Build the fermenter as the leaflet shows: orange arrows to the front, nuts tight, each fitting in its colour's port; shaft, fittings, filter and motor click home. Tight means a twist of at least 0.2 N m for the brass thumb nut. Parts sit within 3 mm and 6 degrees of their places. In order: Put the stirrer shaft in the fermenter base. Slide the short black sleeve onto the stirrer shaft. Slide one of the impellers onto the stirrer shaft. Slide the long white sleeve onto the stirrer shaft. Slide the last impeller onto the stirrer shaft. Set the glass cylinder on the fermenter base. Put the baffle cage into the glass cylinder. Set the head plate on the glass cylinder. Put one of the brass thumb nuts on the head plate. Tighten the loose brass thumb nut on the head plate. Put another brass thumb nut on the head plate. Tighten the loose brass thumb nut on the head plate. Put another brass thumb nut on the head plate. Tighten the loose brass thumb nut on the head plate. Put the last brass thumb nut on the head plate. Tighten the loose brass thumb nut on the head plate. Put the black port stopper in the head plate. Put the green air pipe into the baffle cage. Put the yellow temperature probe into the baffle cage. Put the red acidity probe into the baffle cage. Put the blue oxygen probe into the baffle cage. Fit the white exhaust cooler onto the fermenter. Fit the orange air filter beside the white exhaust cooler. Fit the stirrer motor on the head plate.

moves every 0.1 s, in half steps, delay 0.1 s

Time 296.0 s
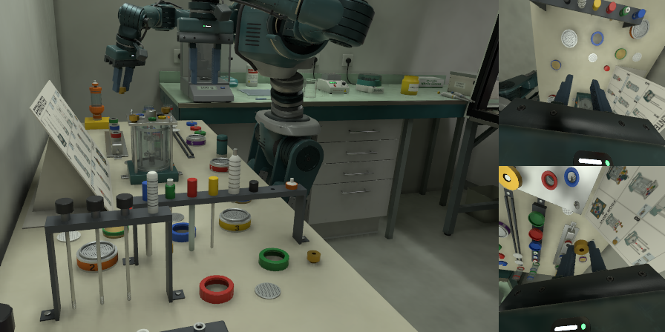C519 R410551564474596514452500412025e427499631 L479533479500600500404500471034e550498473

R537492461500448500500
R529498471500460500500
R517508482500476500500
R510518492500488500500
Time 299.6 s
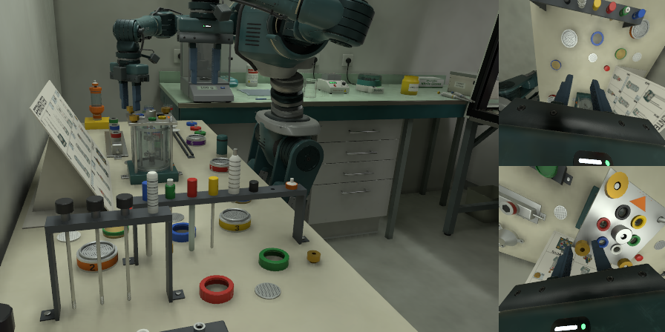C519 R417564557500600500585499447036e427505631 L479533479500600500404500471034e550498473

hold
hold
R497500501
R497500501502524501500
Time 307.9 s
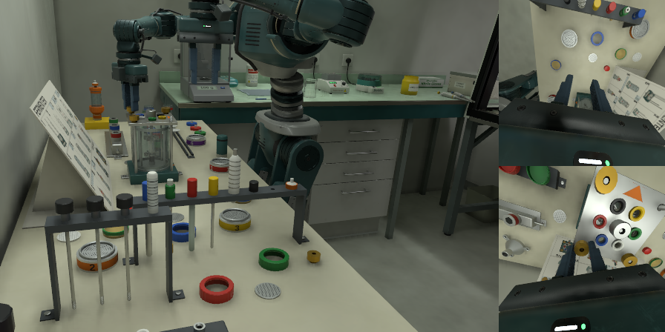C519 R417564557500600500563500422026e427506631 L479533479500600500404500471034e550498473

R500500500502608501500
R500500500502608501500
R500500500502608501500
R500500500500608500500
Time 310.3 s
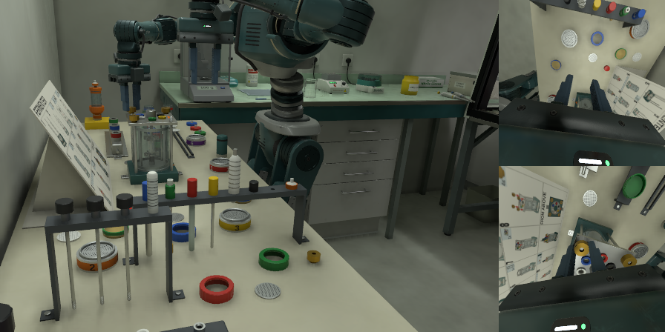C519 R417564557500600500577500563026e427511631 L479533479500600500404500471034e550498473

R498500499500584500500
R500500500500544500500
hold
hold
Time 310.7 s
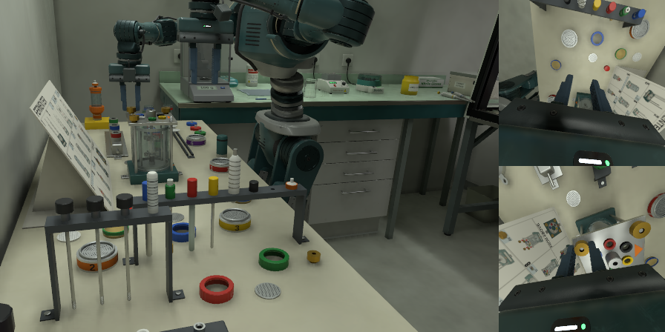C519 R417565557500600500598500520026e427512631 L479533479500600500404500471034e550498473

hold
R500500500500500500510
R500500500501500498509
hold
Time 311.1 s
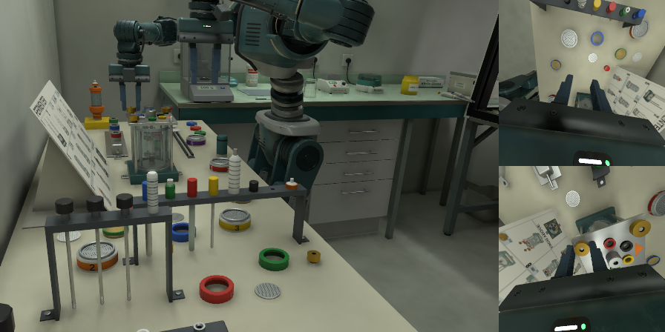C519 R417565557500600500598500519035e427512631 L479533479500600500404500471034e550498473

hold
R500500500500476500500
R500500500499434502500
R500500500499404502500
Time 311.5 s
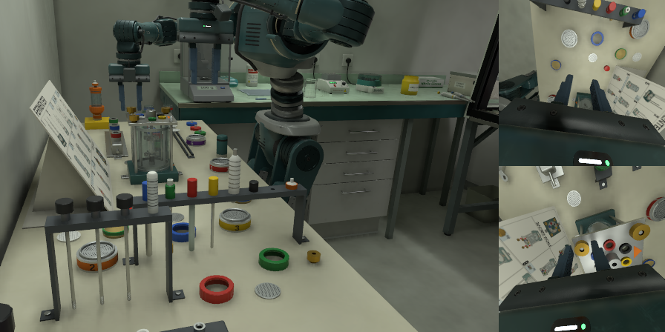C519 R417564557500600500592500540035e427511631 L479533479500600500404500471034e550498473

R499500502500394500500
R500500500498392499500
R498500499498392499500
R500500500500392500500
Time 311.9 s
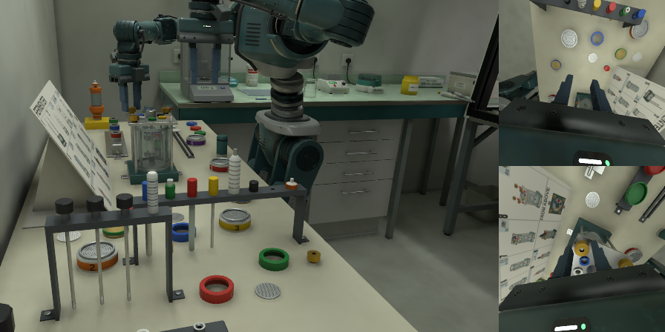C519 R417565557500600500537500593035e427510631 L479533479500600500404500471034e550498473

R500500500500392500500
R500500500500392500500
R500500500500392500500
R500500500498392499500
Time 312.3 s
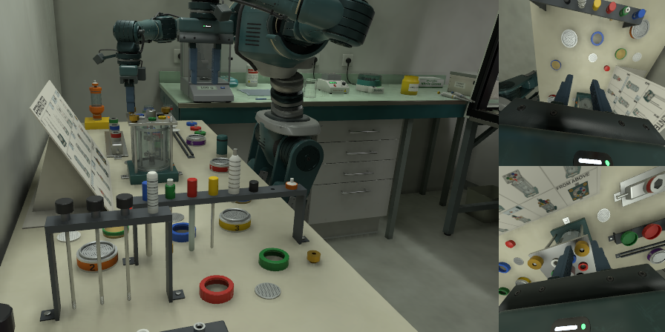C519 R417565557500600500461500592035e427509631 L479533479500600500404500471034e550498473

R500500500498392499500
R499500502500392500500
R500500500499392502500
R500500500498392499500
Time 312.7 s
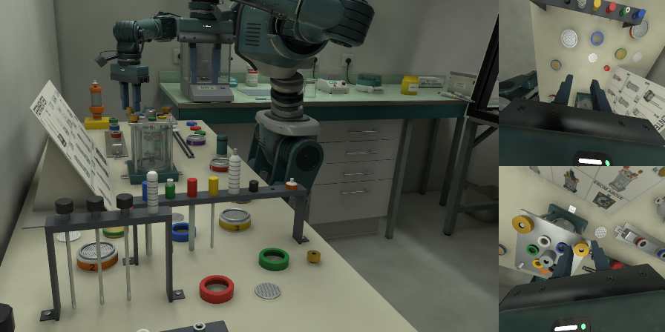C519 R417565557500600500407500537035e427508631 L479533479500600500404500471034e550498473

R500500500498392499500
R500500500500394500500
R500500500500394500500
R500500500500392500500
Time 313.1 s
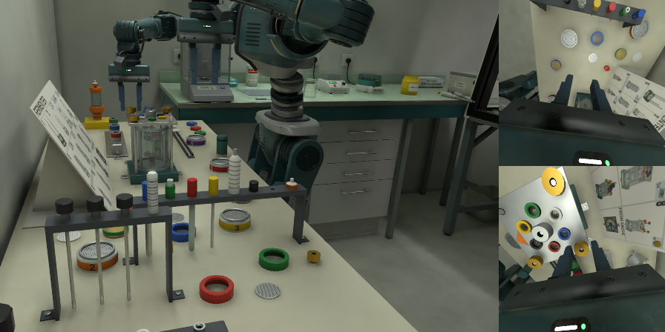C519 R417565557500600500408500461035e427507631 L479533479500600500404500471034e550498473

R500500500498392499500
R500500500498392499500
R500500500500392500500
R500500500500392500500
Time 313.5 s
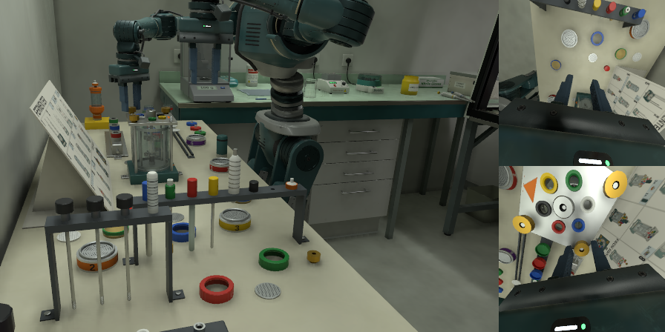C519 R417565557500600500463500407035e427507631 L479533479500600500404500471034e550498473

R500500500500392500500
R500500500498392499500
R500500500498392499500
R500500500500392500500
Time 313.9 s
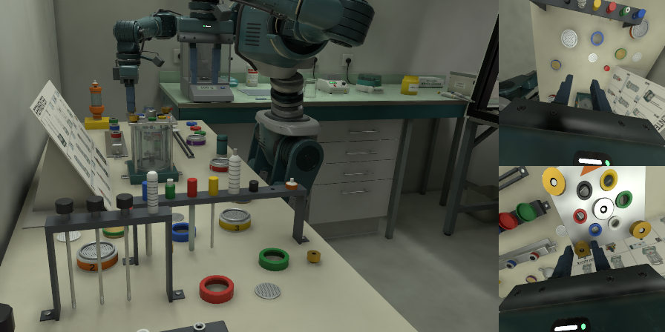C519 R417565557501600500539500408035e427506631 L479533479500600500404500471034e550498473

R500500500500392500500
R500500500500416500500
R497500501500458500500
hold
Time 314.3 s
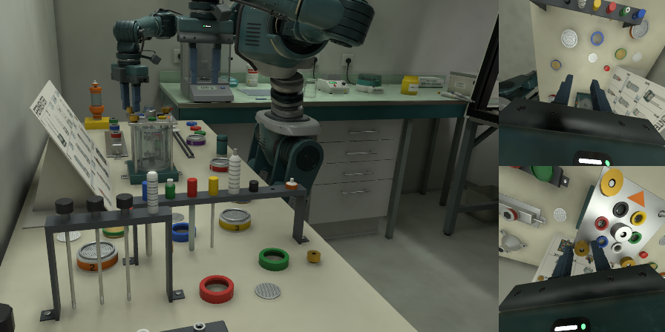C519 R417565557500600500583500445035e427506631 L479533479500600500404500471034e550498473

R500500500
hold
hold
R500500500500500500466
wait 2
